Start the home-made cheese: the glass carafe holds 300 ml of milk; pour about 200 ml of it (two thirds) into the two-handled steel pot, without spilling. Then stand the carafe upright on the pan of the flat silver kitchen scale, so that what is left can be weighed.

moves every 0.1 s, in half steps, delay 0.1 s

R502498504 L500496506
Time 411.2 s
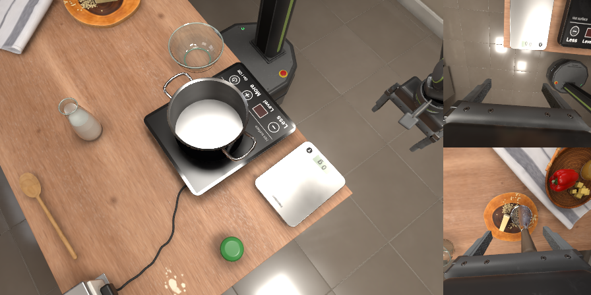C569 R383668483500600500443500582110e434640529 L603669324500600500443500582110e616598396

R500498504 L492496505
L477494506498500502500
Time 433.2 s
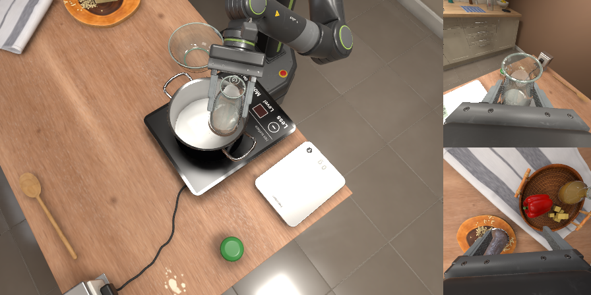C569 R349684496500600500443500582110e414642529 L511652322488551415401493510061e579663384

L592516457499482490500
L591522459498484496500
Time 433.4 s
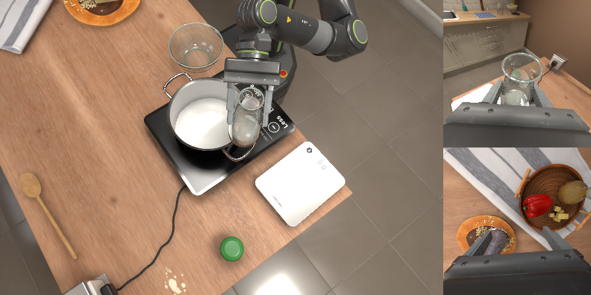C569 R349684496500600500443500582110e414642529 L521654316497551414400499503061e586660385

L589528461498484500500
L587534463500484500500
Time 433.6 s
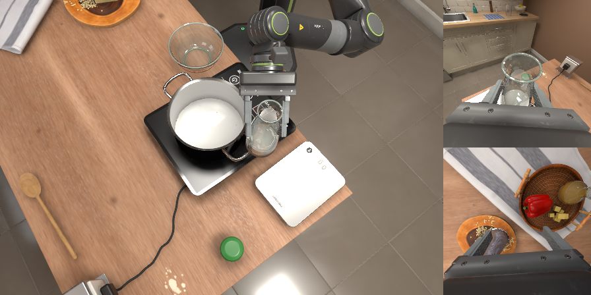C569 R349684496500600500443500582110e414642529 L531657311502550413400500497061e595655386

L585542466500484500500
L579552470500484500500
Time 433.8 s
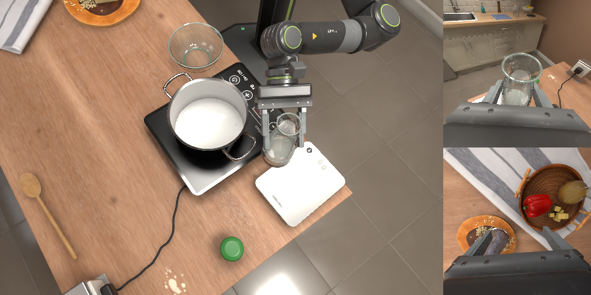C569 R349684496500600500443500582110e414642529 L538660308506550414400500492061e598653387

L570562473500486500500
L558572480500488500500
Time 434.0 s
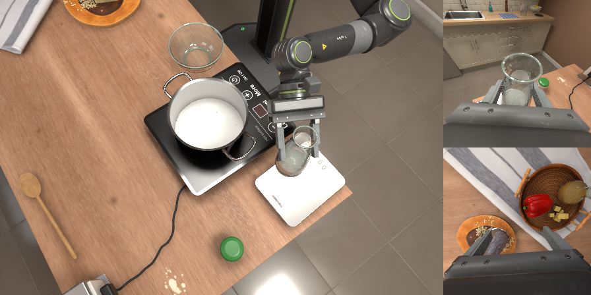C569 R349684496500600500443500582110e414642529 L547666304512550414401499486061e603652389

L543578489500490500500
L524574496500492500500
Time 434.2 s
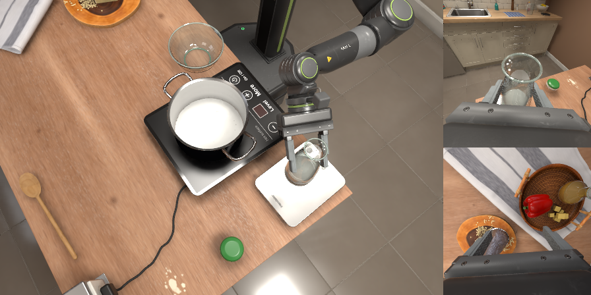C569 R349684496500600500443500582110e414642529 L554675301516550415402499482061e605654391

L512564501
L504546504
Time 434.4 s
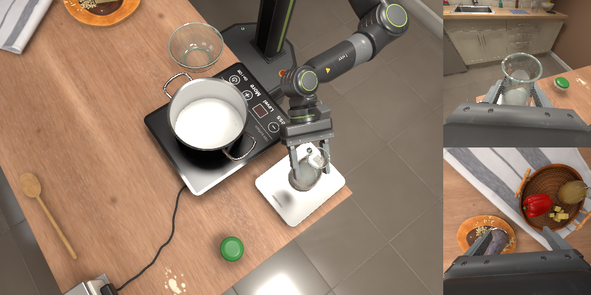C569 R349684496500600500443500582110e414642529 L557686299519550416402499478061e604663393

L502530506
L502514506
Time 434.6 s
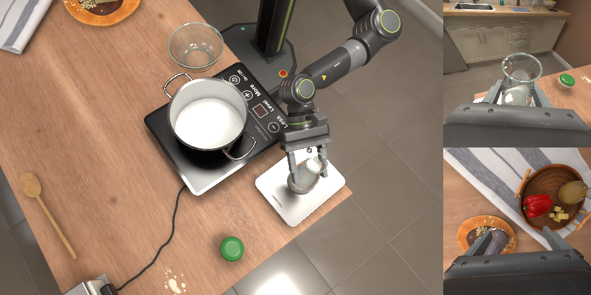C569 R349684496500600500443500582110e414642529 L557691299519550416402499478061e603666394

hold
hold
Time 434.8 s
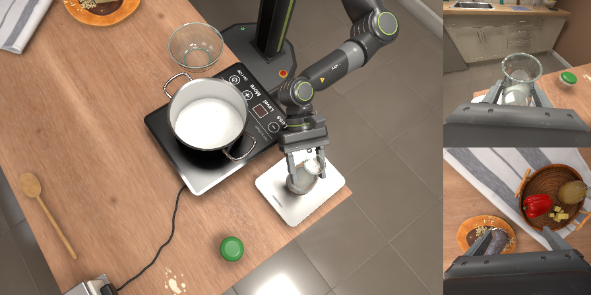C569 R349684496500600500443500582110e414642529 L557692299519550416402499478061e603667394

hold
hold
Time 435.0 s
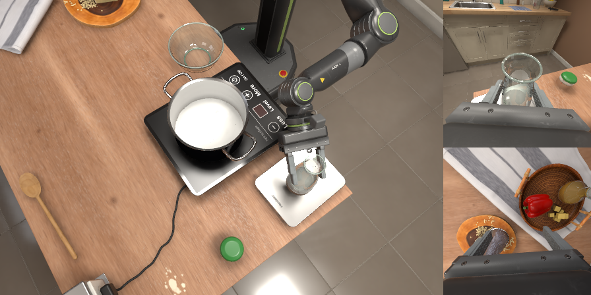C569 R349684496500600500443500582110e414642529 L557692299519550416402499478061e603667394

hold
L500492504
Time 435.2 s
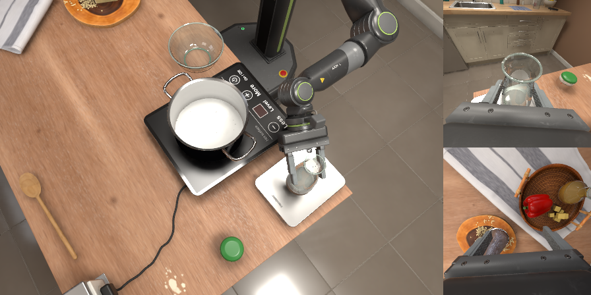C569 R349684496500600500443500582110e414642529 L557692299519550416402499478061e603666394

hold
hold
